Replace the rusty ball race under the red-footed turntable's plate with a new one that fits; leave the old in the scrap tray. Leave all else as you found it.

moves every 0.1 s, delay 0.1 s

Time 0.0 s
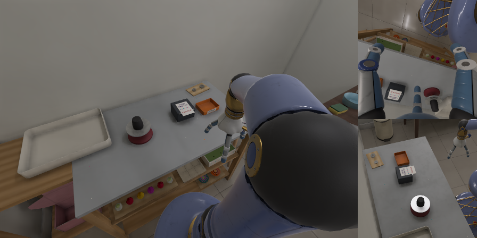C546 R548628341500600499404499471142t500418647i571541647m429541647e532536267

hold
R492501504500501500500t500506500i495497500m505497500
R478502511t500512500i490494500m510494500
R466503518500502500500t500511500i490494500m510494500
R458504523500503500500t500509499i491495499m509495499
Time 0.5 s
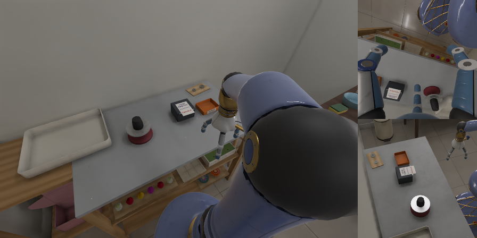C546 R542629345500600499404500472129t500427647i563536647m437536647e532536269

R453504525500503501500t500506500i491495500m509495500
R452504525501503501500t500505500i490495500m510495500
R453505524501504501500t500506500i490494500m510494500
R453505525501504501500t500507500i490494500m510494500
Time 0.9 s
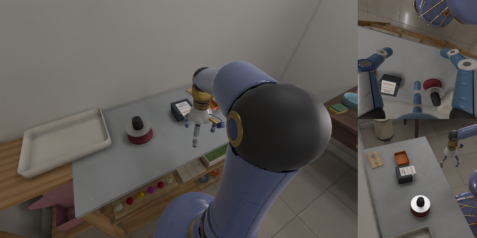C546 R521630355500600499403500477106t500436647i551530647m449530647e530537280

R452505525501503501500t500508500i490494500m510494500
R452504525501503501500t500508500i490494500m510494500
R453504525501503501500t500508500i496498500m504498500
R453505525501503501500t500508500i496497500m504497500
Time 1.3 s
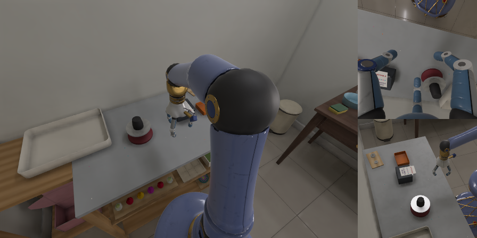C546 R500633366501600499402500482081t500446647i539523647m461523647e526540293

R452505525501504501500t500508500
R452505525501504501500t500501500
R453504525501503501500t500508499i487493497m513493497
R453504525501503501500t500503500i499500500m501500500
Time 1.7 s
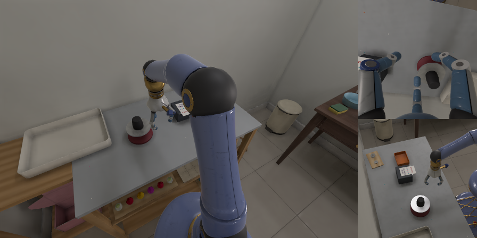C546 R479635377500600499401500487072t500453647i537521647m463521647e518547308

R453505525501503501500t500505499i497499499m503499499
R453505525501503501500t500501500i505503501m495503501
R458504523501503500500
R466504519501503500500
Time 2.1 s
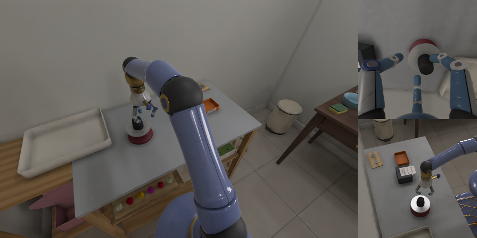C546 R459637388500600499400500492064t500458646i534520646m466520646e506558321

R478503512
R491501505
hold
hold
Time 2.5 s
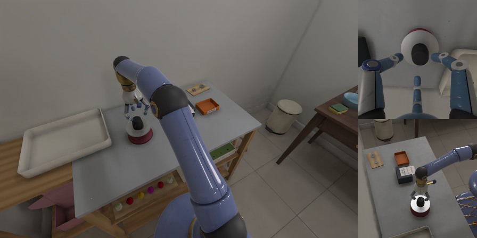C546 R451638392501600500400501494067t500458646i536521647m464521647e498568327

hold
hold
hold
R497509498500499501500
R494519496
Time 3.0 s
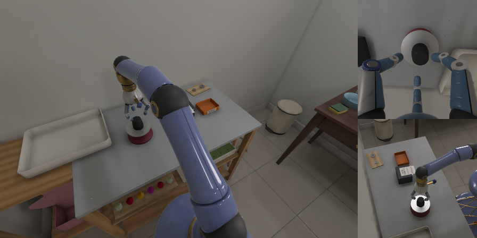C546 R451638392500600500400500494067t500458646i536521647m464521647e499567326

R495528497500499500500
R498533499
R500532500
R501526500
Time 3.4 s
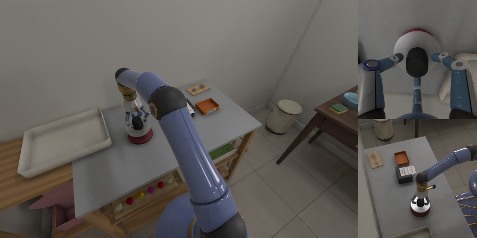C546 R449651391500600500400500493067t500458646i536521647m464521647e497569328

R501514500
hold
hold
Rt500502500i498499500m502499500
Rt500508500i493496500m507496500
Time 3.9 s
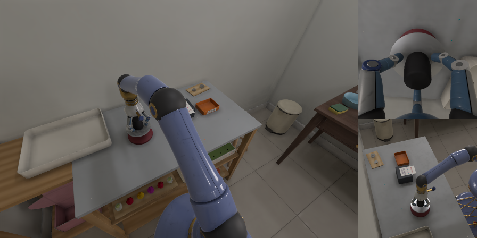C546 R449656391500600500400500493067t500458646i536521647m464521647e497571329

Rt500511500i490494500m510494500
Rt500502500i497498499m503498499
Rt500510497i486492495m514492495
Rt500520493i474485488m526485488
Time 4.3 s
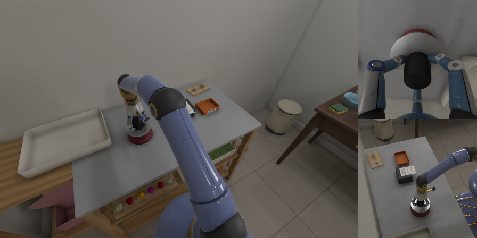C546 R449656391500600500400500493053t500466647i530517647m470517647e497571329

Rt500527488i466481481m534481481
R500499500t500526489
Ri468482482
hold
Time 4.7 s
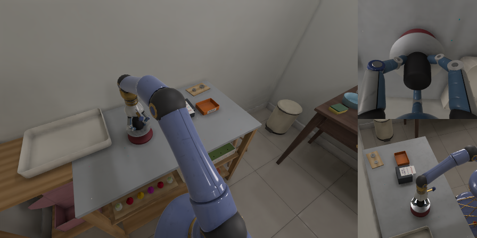C546 R449657391500600500400500493049t500468645i528516646m472516646e497571329

hold
hold
hold
R500497500
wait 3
R500489499
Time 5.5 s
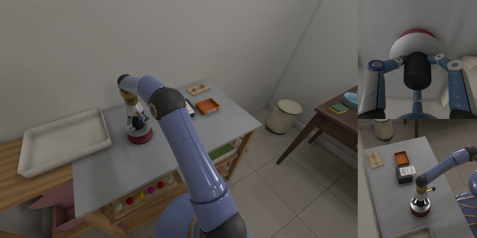C546 R449656391500600500400500493049t500468645i528516646m472516646e497571329

R500480499
R501475499
R502472499
R512473492
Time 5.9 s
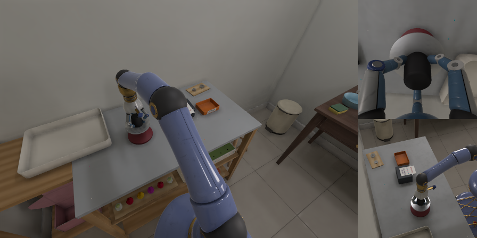C546 R449650391500600500400500493049t500468645i528516646m472516646e498569327

R523478485
R534488478
R541498473
R544502470
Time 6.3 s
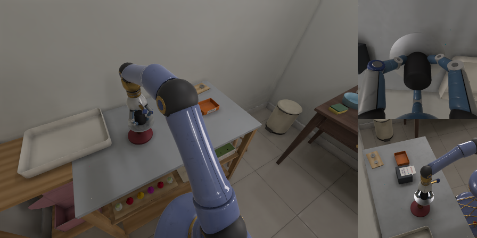C546 R458641385499600500400499493049t500468645i528516646m472516646e505559320

R543504471
R541512473
R536522476
R524533485
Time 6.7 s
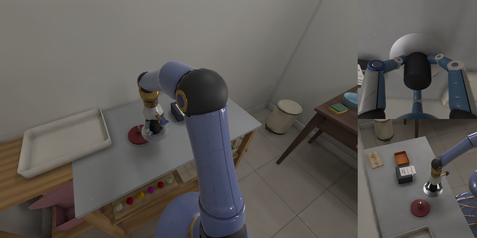C546 R477645372499600501400499493049t500468645i528516646m472516646e516547309

R513541492
R506537496
R501526498
R500516499
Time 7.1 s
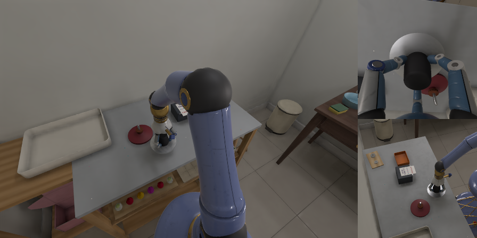C546 R485662367500600500400500493049t500468645i528516646m472516646e517549311

R500509501i468484482m531479481
R500506500
R500505500m531481482
R500503500
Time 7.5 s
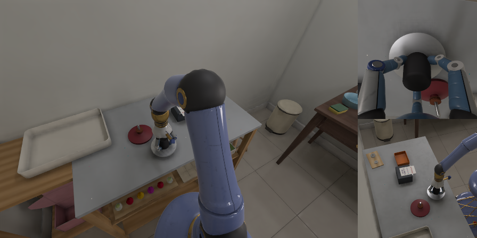C546 R484668367500600500400500493048t500468645i526517646m472514645e515551315

Ri470479482m533485482
hold
hold
R500500500t500513496i484489493m518491493
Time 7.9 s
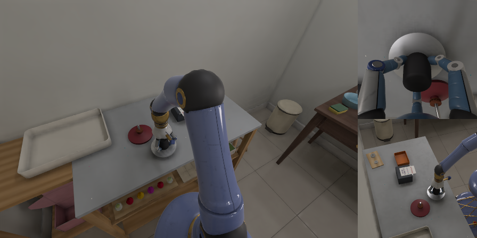C546 R484669367500600500400500493048t500468645i526517646m472515645e515551315

Rt500501500i499500500m500499500
Rt500499500i500501500m499500500
Rt500499500i500501500m499500500
Rt500498500i501501500m499500500
Rt500498500i501501500m498501500
Rt500493500i507503500m493504500
Ri507502500m494505500
hold
